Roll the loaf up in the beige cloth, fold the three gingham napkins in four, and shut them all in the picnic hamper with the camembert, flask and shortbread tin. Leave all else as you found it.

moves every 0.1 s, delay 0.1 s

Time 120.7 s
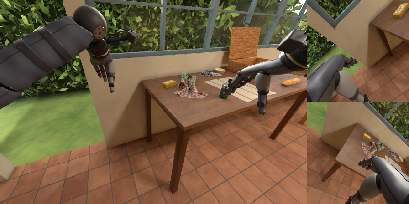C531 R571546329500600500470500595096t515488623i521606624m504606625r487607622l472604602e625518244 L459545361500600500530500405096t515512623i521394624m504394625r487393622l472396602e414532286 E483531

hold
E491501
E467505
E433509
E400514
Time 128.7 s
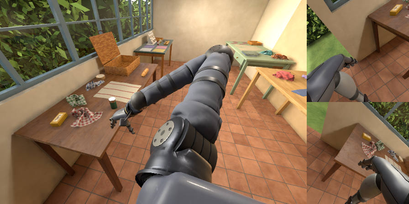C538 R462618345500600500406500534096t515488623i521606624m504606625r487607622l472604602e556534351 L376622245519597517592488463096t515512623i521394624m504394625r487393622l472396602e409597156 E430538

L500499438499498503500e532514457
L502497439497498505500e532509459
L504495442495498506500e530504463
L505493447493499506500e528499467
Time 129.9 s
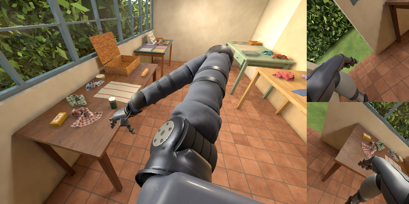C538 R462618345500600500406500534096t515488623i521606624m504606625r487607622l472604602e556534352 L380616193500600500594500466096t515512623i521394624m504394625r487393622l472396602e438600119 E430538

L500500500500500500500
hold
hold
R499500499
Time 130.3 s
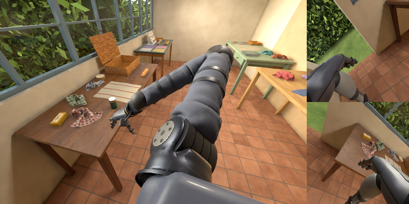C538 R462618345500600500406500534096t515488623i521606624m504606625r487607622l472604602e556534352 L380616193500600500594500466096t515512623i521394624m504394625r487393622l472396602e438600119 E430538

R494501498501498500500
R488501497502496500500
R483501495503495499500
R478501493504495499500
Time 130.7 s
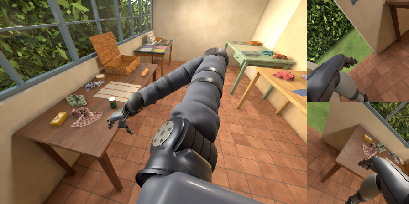C538 R459619344500600502405500530096t515488623i521606624m504606625r487607622l472604602e554536353 L380616193500600500594500466096t515512623i521394624m504394625r487393622l472396602e438600119 E430538

R473500491504495500500
R470499489504495501500
R468498488504495501500
R468496488504496502500
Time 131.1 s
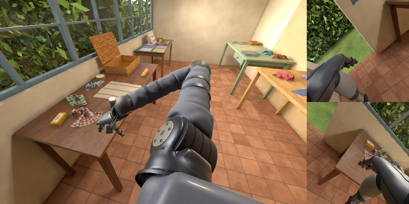C538 R447619340500600507403498523096t515488623i521606624m504606625r487607622l472604602e546549360 L380616193500600500594500466096t515512623i521394624m504394625r487393622l472396602e438600119 E430538

R470494488e472545506
R474494489501500502500e475550502
R480496491499502502500e478553496
R483494494498504502500e480549493
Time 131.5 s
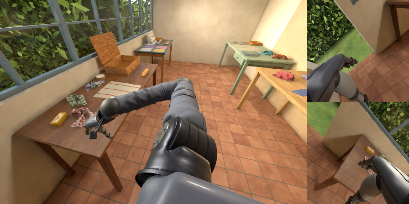C538 R435617335497599510402495521096t515488623i521606624m504606625r487607622l472604602e534568363 L380616193500600500594500466096t515512623i521394624m504394625r487393622l472396602e438599119 E430538

R488496496497505500500e481545490
R492499498497505499500e484542487
R496501499496505499500e488537486
R499502500496505499500e491530487 L500500500
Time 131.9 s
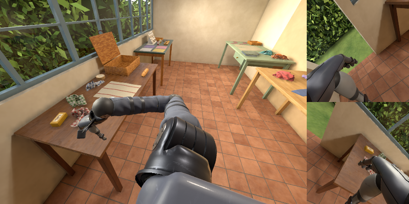C538 R430615334498600506404496527096t515488623i521606624m504606625r487607622l472604602e526588359 L380616193500600500594500466096t515512623i521394624m504394625r487393622l472396602e438599119 E430538

R501501500497504498500e492524489
R501501500498503498500
R500501500498502499500e498508496
Re500504498
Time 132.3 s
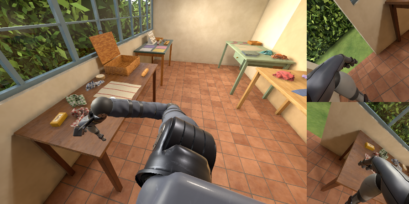C538 R431616334500600500406500534096t515488623i521606624m504606625r487607622l472604602e523598354 L380616193500600500594500466096t515512623i521394624m504394625r487393622l472396602e438599119 E430538

R501500500500500500500
hold
R500500500
hold
B500500496
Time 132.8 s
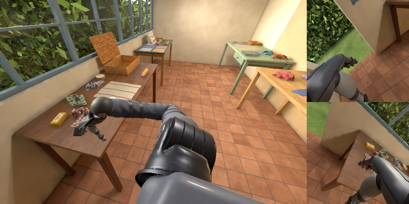C538 R431616334500600500406500534096t515488623i521606624m504606625r487607622l472604602e523599354 L380616193500600500594500466096t515512623i521394624m504394625r487393622l472396602e438599119 E430538

B500500489
B500500481
B500500474
R501500501 L500500501 B500500468
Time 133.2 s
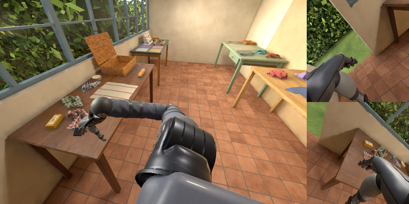C538 R431616334500600500406500534096t515488623i521606624m504606625r487607622l472604602e521599354 L380616193500600500594500466096t515512623i521394624m504394625r487393622l472396602e439600118 E430538

R501500501 L500500501 B500500462
B500500456
B500500450
B500500444
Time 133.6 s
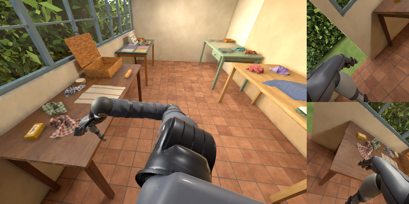C538 R431616334500600500406500534096t515488623i521606624m504606625r487607622l472604602e520599354 L380616193500600500594500466096t515512623i521394624m504394625r487393622l472396602e440600118 E430538

R501500501 L500499501 B500500439
B500500435
B500500431
B500500427
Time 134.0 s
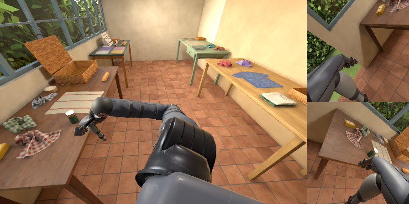C538 R431616334500600500406500534096t515488623i521606624m504606625r487607622l472604602e520599354 L380616193500600500594500466096t515512623i521394624m504394625r487393622l472396602e440600117 E430538

L500500501500501500500 B500500423
R501500500 B500500420
B500500418
B500500416
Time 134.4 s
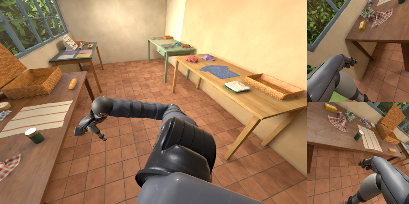C538 R431616334500600500406500534096t515488623i521606624m504606625r487607622l472604602e519599354 L380616193500600500594500465096t515512623i521394624m504394625r487393622l472396602e441600117 E430538

B500500415
B500500414
B500500414
B500500415
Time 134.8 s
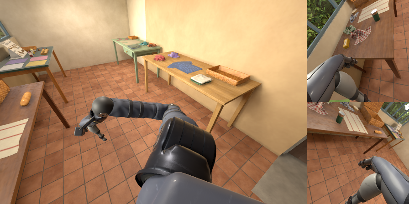C538 R431616334500600500406500534096t515488623i521606624m504606625r487607622l472604602e519599354 L380616193500600500594500465096t515512623i521394624m504394625r487393622l472396602e441600117 E430538

B500500416
B500500418
B500500420
B500500423
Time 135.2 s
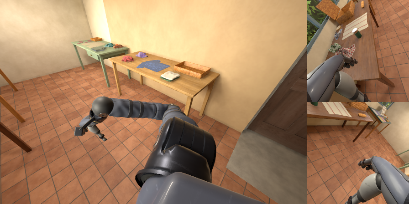C538 R431616334500600500406500534096t515488623i521606624m504606625r487607622l472604602e520599354 L380616193500600500594500465096t515512623i521394624m504394625r487393622l472396602e441600117 E430538

B500500426
B500500430
L501500499 B500500435
B500500440
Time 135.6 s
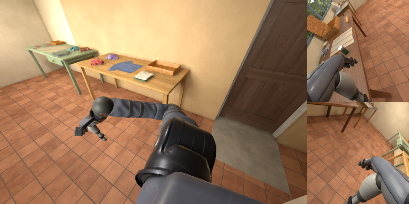C538 R431616334500600500406500534096t515488623i521606624m504606625r487607622l472604602e520599354 L380616193500600500594500465096t515512623i521394624m504394625r487393622l472396602e440600117 E430538

B500500445
R499500499 B500500450
B500500456
L500500499 B500500462
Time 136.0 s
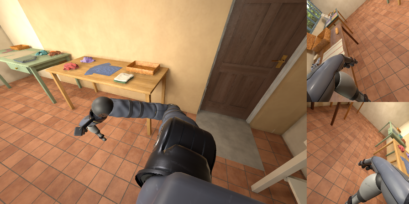C538 R431616334500600500406500534096t515488623i521606624m504606625r487607622l472604602e521599354 L380616193500600500594500465096t515512623i521394624m504394625r487393622l472396602e439600118 E430538

B500500468
L500500499 B500500475
B500500482
L500500499500499500500 B500500489
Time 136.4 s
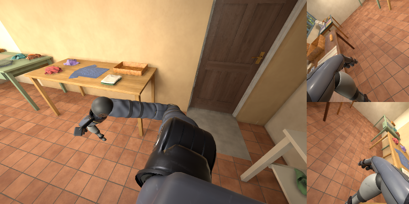C538 R431616334500600500406500534096t515488623i521606624m504606625r487607622l472604602e522599354 L380616193500600500594500465096t515512623i521394624m504394625r487393622l472396602e438599118 E430538

R499500499
L500500499 B503500499
B508500500
B513500500
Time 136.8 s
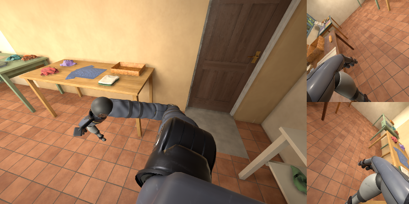C538 R430616334500600500406500534096t515488623i521606624m504606625r487607622l472604602e522599354 L379616193500600500594500466096t515512623i521394624m504394625r487393622l472396602e438600119 E430538

B518500501
B524500501
B530500500
R499500500 B535500500
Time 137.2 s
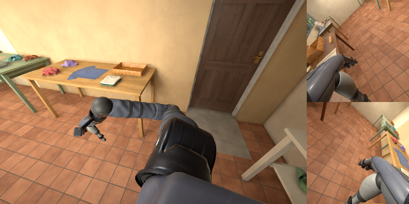C538 R430616334500600500406500534096t515488623i521606624m504606625r487607622l472604602e524599353 L380616193500600500594500466096t515512623i521394624m504394625r487393622l472396602e439599118 E430538

B540500500
B544500500
B548500500
B553500500
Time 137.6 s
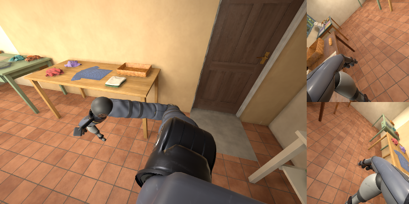C538 R431616334500600500406500534096t515488623i521606624m504606625r487607622l472604602e525599353 L380616193500600500594500466096t515512623i521394624m504394625r487393622l472396602e440599118 E430538

B557500500
B560500500
B563500500
B566500500
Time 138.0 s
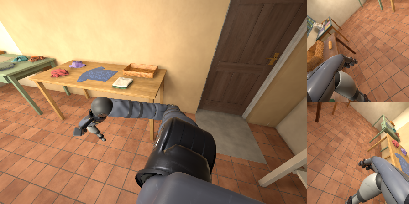C538 R431616334500600500406500534096t515488623i521606624m504606625r487607622l472604602e526599353 L380616193500600500594500466096t515512623i521394624m504394625r487393622l472396602e441599118 E430538

B569500500
B571500500
B573500500
B574500501
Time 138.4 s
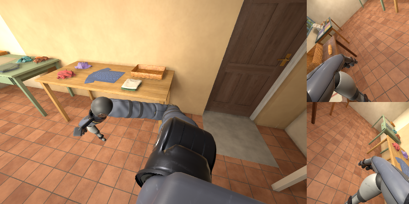C538 R430616334500600500406500534096t515488623i521606624m504606625r487607622l472604602e522599354 L380616193500600500594500466096t515512623i521394624m504394625r487393622l472396602e438599119 E430538

B575500501
B575500500
B575500500
B575500500
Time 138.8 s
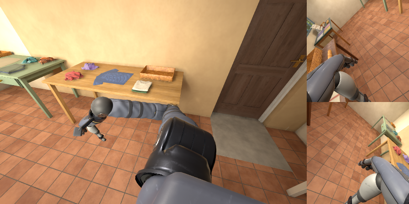C538 R431616334500600500406500534096t515488623i521606624m504606625r487607622l472604602e526599352 L380616193500600500594500466096t515512623i521394624m504394625r487393622l472396602e442599117 E430538

B574500500
B573500500
B571500500
B569500500
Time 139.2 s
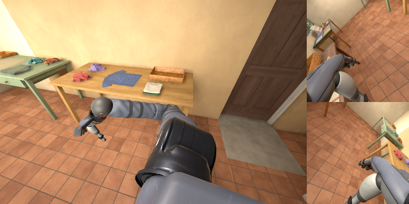C538 R431616334500600500406500534096t515488623i521606624m504606625r487607622l472604602e526599352 L380616193500600500594500466096t515512623i521394624m504394625r487393622l472396602e442599117 E430538

B567500500
B564500500
B561500500
B557500500
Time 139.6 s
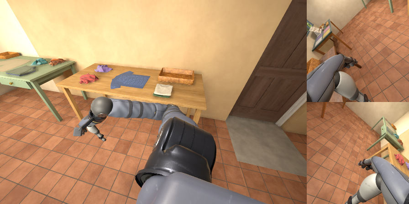C538 R431616334500600500406500534096t515488623i521606624m504606625r487607622l472604602e526599352 L380616193500600500594500466096t515512623i521394624m504394625r487393622l472396602e441599118 E430538

B554500500
B550500500
B545500500
B540500500
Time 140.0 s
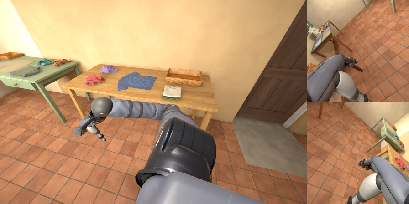C538 R431616334500600500406500534096t515488623i521606624m504606625r487607622l472604602e525599353 L380616193500600500594500466096t515512623i521394624m504394625r487393622l472396602e440599118 E430538

B536500500
B531500500
B525500501
B520500501
